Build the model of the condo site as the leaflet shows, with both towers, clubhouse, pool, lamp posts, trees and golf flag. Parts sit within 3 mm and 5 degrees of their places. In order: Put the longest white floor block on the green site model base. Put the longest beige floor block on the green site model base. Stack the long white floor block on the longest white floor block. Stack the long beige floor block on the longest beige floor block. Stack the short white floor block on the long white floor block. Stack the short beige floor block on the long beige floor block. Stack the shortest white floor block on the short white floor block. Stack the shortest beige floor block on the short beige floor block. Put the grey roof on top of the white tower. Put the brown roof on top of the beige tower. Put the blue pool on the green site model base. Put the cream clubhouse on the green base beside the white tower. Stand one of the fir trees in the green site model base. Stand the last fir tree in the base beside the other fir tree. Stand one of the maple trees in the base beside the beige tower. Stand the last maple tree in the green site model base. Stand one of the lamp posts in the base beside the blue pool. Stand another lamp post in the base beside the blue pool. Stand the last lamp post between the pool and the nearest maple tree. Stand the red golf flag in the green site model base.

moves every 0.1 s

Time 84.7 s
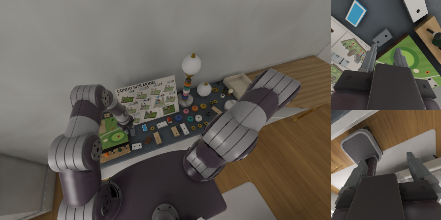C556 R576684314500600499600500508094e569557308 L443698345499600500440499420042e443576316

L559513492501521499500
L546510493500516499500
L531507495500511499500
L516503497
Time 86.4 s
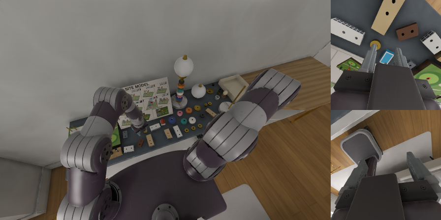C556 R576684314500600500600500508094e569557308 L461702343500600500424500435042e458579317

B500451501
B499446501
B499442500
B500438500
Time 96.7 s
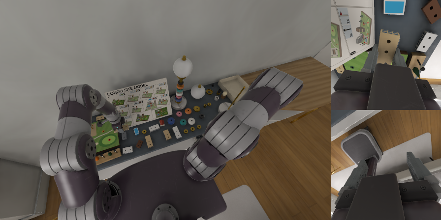C556 R576684314500600500600500508094e570557309 L425694345500600500532500405036e432575314

L449490504500458500500
L449490504500458500500
L450490503500459501500
L450490504500459501500
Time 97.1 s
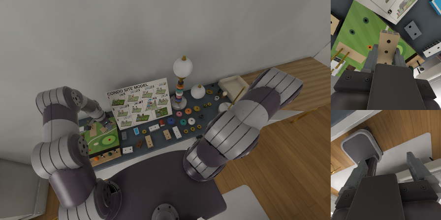C556 R576684314500600500600500508094e570557309 L404690347500600500581499442036e420575311

L450490504501458501500
L450490504501458500500
L450491504500459500500
L453494504500461501500
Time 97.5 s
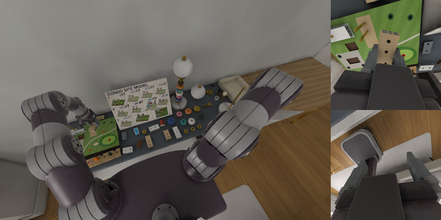C556 R576684314500600500600500508094e571557309 L382687349501600500600499501036e408579309

L463496503500470501500
L475498501501480501500
L488499500501489501500
hold
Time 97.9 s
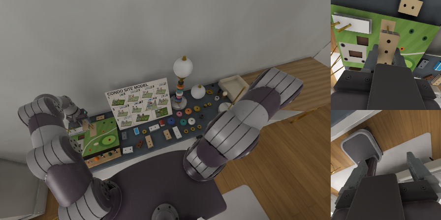C556 R577684314500600500600500508094e571557308 L371686350500600500594500534036e403584307

L500498500500500500500
hold
hold
L500502499499500500500
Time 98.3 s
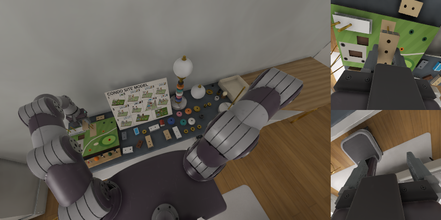C556 R576684314500600500600500508094e571557309 L370686350500600500594500534036e403584307

L500504499
L501504499
L501504499
L500504499
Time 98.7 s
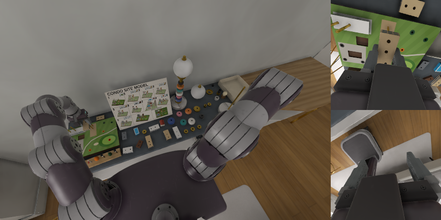C556 R576684314500600500600500508094e571557308 L370688350500600499594501534036e403586308

L500504499
L500506499
L500509499
L500515499
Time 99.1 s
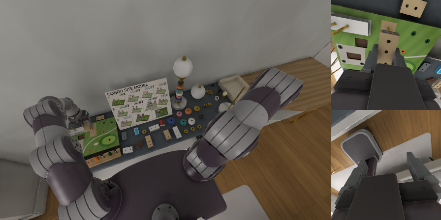C556 R576684314500600500600500508094e571557309 L370691350500600499594501534036e402589309

L500521499
L500524499
L500524499
L500524500
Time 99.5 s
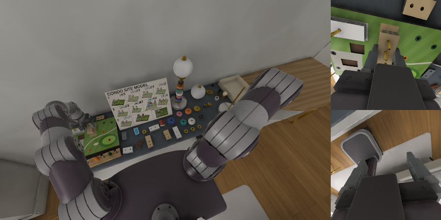C556 R576684314500600500600500508094e571557308 L370701350500600499594500534036e401597310

L501523499
L501515499
L500506499
L500501499
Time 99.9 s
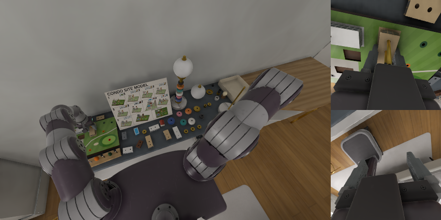C556 R577684314500600500600500508094e571557308 L370709350500600499594501534036e401603310

hold
hold
L500500500500500500510
L500500500500500500507
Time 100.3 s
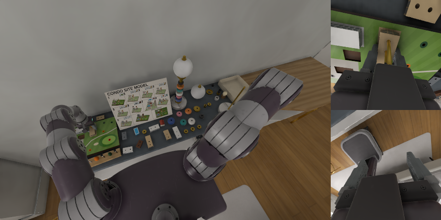C556 R576684314500600500600500508094e570557309 L370709350500600499594501534045e401604310

hold
L500499499
hold
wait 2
L500490499
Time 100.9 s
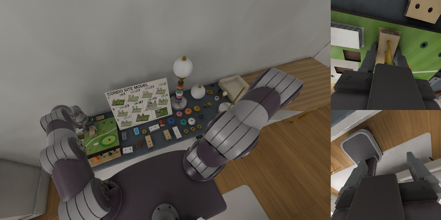C556 R576684314500600500600500508094e570557309 L370709350500600499594501534043e401604310

L500480499
L501469499
L504460499
L513453499
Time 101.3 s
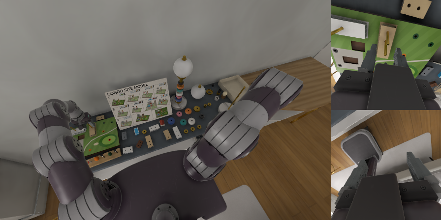C556 R577684314500600500600500508094e571557308 L372694350499600499594501534043e402593309

L525454499
L541472498
L554492498
L559503498
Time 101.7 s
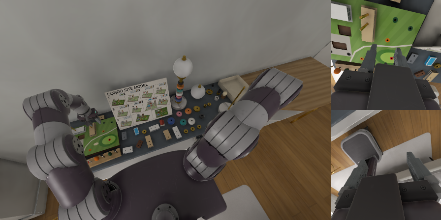C556 R576684314500600500600500508094e570557309 L387685350499600499594501534043e412577309

L560507498
L560508498500499499500
L561508498
L561508497
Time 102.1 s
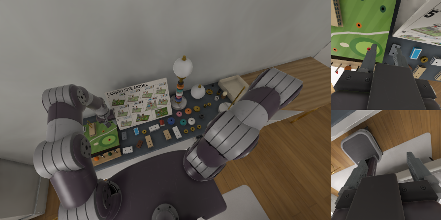C556 R576684314500600500600500508094e570557308 L416688350499600499594502535043e426573312

L560508497
L560507498
L561507498501499498500
L561508497
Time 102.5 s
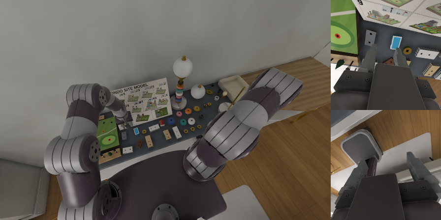C556 R576684314500600500600500508094e570557308 L441692349499600499593501536043e442573315

L560508497
L560508498
L561508498
L561508498
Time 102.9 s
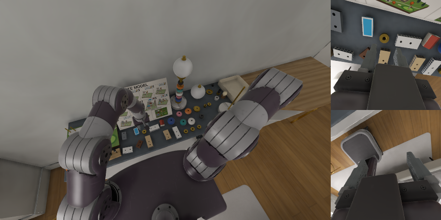C556 R576684314500600500600500508094e570557308 L467695349499600499593501536043e459576316

L561508497
L560508497
L560508498
L560508498500499499500
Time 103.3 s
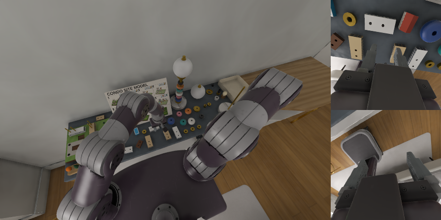C556 R576684314500600500600500508094e570557308 L493699348499600499593501536043e476582314

L561507498
L560507497
L557507497501500498500
L544506498
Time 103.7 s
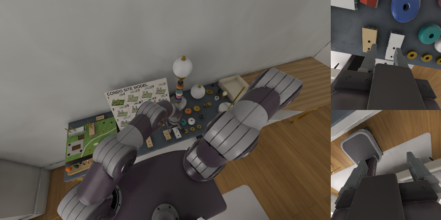C556 R576684314500600500600500508094e569557308 L517702348499600500593501537043e490592310

L530504498
L515502499
L504500499
hold
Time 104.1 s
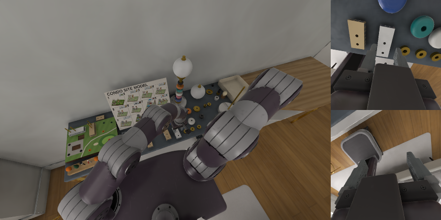C556 R576684314500600500600500508094e569557308 L522703348500600500593500537043e494596309

hold
L498508499500499500500
L496517498
L497520498
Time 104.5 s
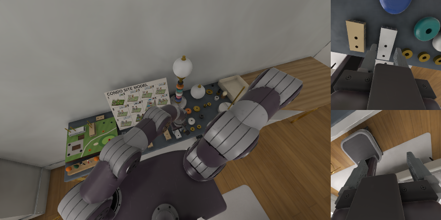C556 R576684314500600500600500508094e569557308 L522708347500600500593500538043e494599309

L499517500
L499513500
L499510499
L499507498
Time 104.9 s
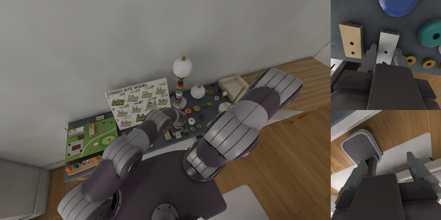C556 R576684314500600500600500508094e569557308 L521714347500600500593500538043e494605310

L500503499
hold
hold
hold
L499500499500500500460
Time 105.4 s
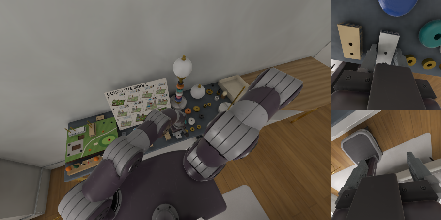C556 R576684314500600500600500508094e569557308 L522714347500600500593500538043e494605310

L499500499500500500460
L499499499500500499460
L499499499500500499490
L500496500500500500490
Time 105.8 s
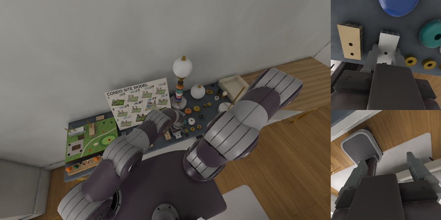C556 R576684314500600500600500508094e569557308 L521715347500600500593500538035e494605310

L500490500500500500490
L498481500
L494470499500501500500
L481468500500506501500
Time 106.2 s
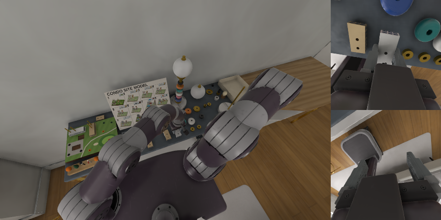C556 R576684314500600500600500508094e569557308 L520705348501600500593499536035e493598309

L459474502500512501500
L443482503500516500500
L437487503500518501500
L437490503500519502500
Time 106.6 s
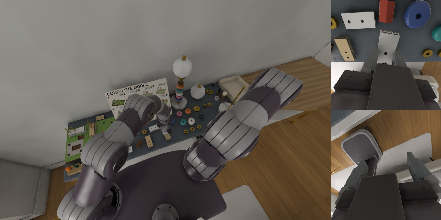C556 R576684314500600500600500508094e570557308 L497698349501600500599499512035e481584312

L437490503500519501500
L436490503499519501500
L436490503500518502500
L437490503500518502500
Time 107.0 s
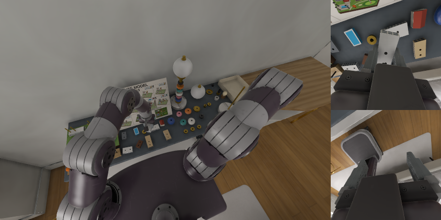C556 R576684314500600500600500508094e570557309 L470694350501600500599499485035e464577315

L437490502500519501500
L436490502500519501500
L436490503500519501500
L437490502500519502500
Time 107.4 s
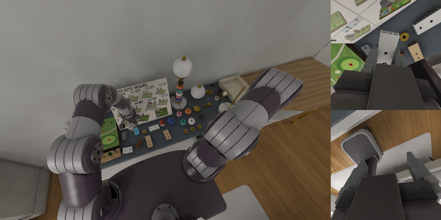C556 R576684314500600500600500508094e570557309 L444690352501600500591499458035e447574315

L436490503500518502500
L436490503500518501500
L436490503500519501500
L436490502500519501500
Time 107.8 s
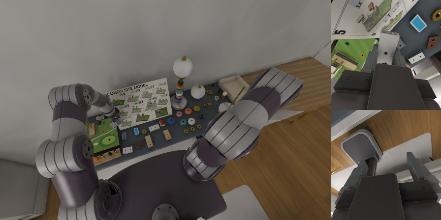C556 R576684314500600500600500508094e570557309 L417686353501600500576499435035e431573313

L436492502500519501500
L436494503500519502500
L436497503500519502500
L436498502500519501500
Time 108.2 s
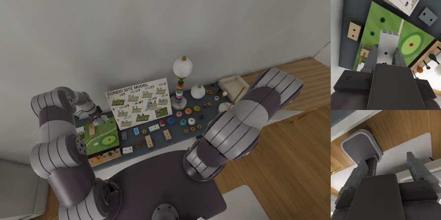C556 R576684314500600500600500508094e570557309 L390684355501600499554499416035e416577311

L437499502500519501500
L445499502501516501500
L460499501501512501500
L476499500500507501500
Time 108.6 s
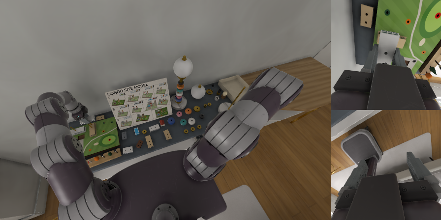C556 R577684314500600500600500508094e571557309 L370684356501600500535499407035e405587309

L490499500500503501500
L498499499
hold
hold
hold
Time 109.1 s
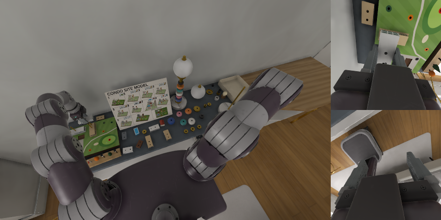C556 R576684314500600500600500508094e571557309 L369684356500600500534500406035e403588309

B500501500
B500509500
B500524500
B499540500
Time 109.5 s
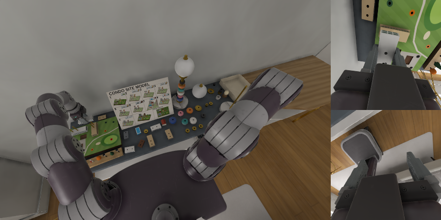C556 R575684314499600500600501508094e569557308 L367683355499600499534500406035e402588309

B499549501
B499550501
B499543501
B500529500
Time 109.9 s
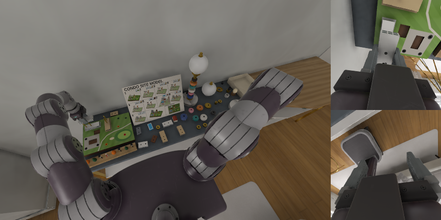C556 R578683315501600501600499508094e575557310 L370684356501600500534500406035e407588311

B500512500
hold
hold
hold
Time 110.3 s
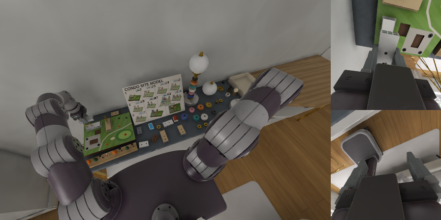C556 R576684314499600500600501508094e570557308 L368683356499600500534500406035e402588309

hold
hold
hold
hold
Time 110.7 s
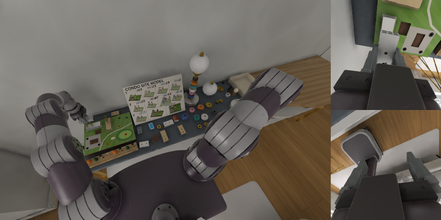C556 R577684314500600500600500508094e571557309 L369684356500600500534500406035e404588309

hold
L501501500
L500504500
hold
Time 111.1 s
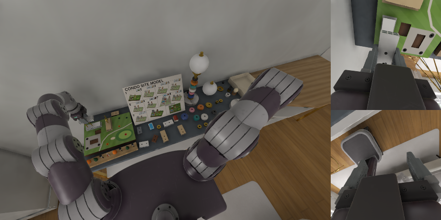C556 R576684314500600500600500508094e571557308 L369685356500600500534500406035e403589310

L500500499
hold
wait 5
L501499498
hold
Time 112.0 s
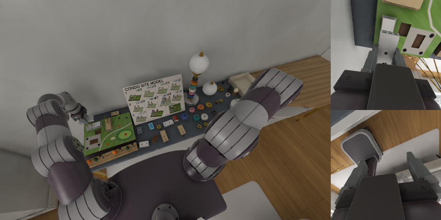C556 R576684314500600500600500508094e571557308 L369685356500600500534500406035e403589309

hold
hold
L499502500500501499500
L499505500
L500506499500500499500
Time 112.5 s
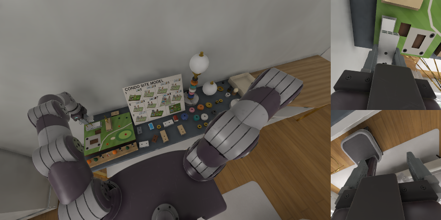C556 R576684314500600500600500508094e570557309 L369686356501600499533499406035e403591310

L500504500
L500503499
L500504499
L500506499
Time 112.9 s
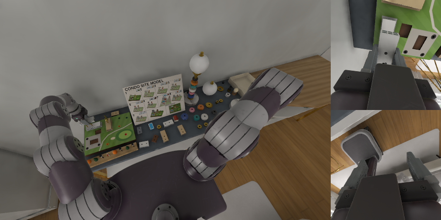C556 R576684314500600500600500508094e571557308 L369689356501600499534499406035e402593310

L500509499
L500516499
L501523499
L500526499
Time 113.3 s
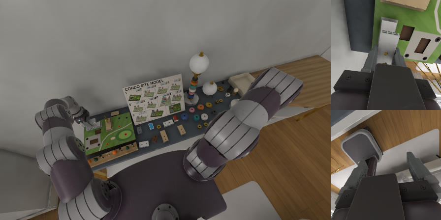C556 R576684314500600500600500508094e571557309 L369696356501600499534499406035e402599311

L500525500
L500517500
L501507499
L501501499
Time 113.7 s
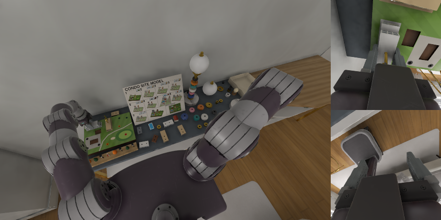C556 R577684314500600500600500508094e571557308 L369704356501600499534499406035e402606311

hold
hold
L500500499500500500510
L500500499500500500507
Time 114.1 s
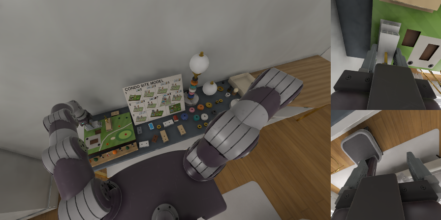C556 R576684314500600500600500508094e570557309 L369704356501600499534499406046e402606311

hold
hold
hold
hold
L501490499
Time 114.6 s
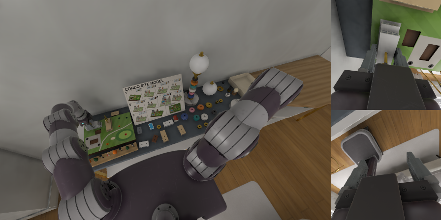C556 R577684314500600500600500508094e571557308 L369704356501600499534499406042e402606311

L503480499
L512472498500504500500
L524468496500508500500
L540471494500514500500
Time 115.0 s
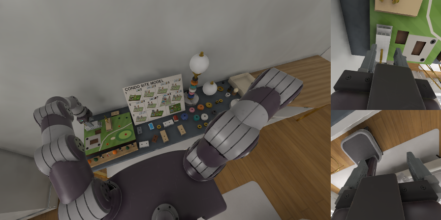C556 R577684314500600500600500508094e571557308 L376692355501600500526500403042e405593311

L554477493500518500500
L560484492500520500500
L562492491500521499500
L563501491499522499500
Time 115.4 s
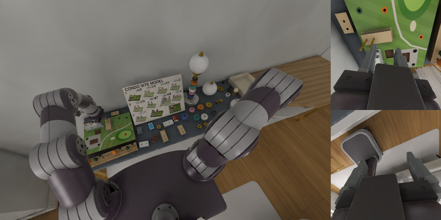C556 R576684314500600500600500508094e570557309 L401687352500600500496500400042e418577311

L563507491499522500500
L563509491500521499500
L563510491500521499500
L563510491500522499500
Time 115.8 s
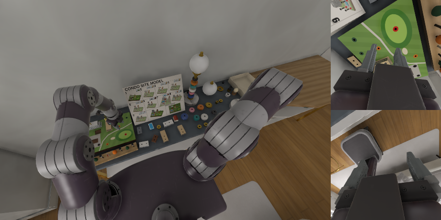C556 R576684314500600500600500508094e570557308 L428691349500600500465499406042e433574313

L563510491500522499500
L563510491500522499500
L563510491500521499500
L563510491501521499500
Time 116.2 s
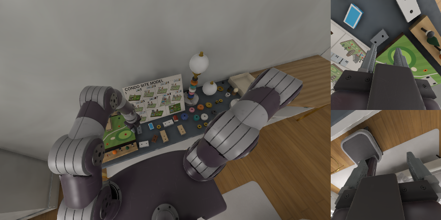C556 R576684314500600500600500508094e570557308 L455695346499600499437499422042e451575314

L563510491501522499500
L563510490500522499500
L563510491500521499500
L562510491500521499500
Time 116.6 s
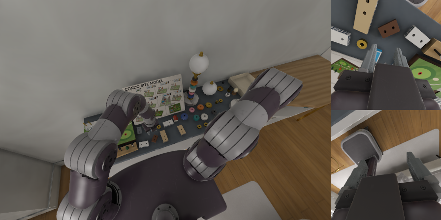C556 R576684314500600500600500508094e570557308 L481700342499600500416499445042e469579313

L560509491500521499500
L548507493501516499500
L533505495501511498500
L517503497500506498500
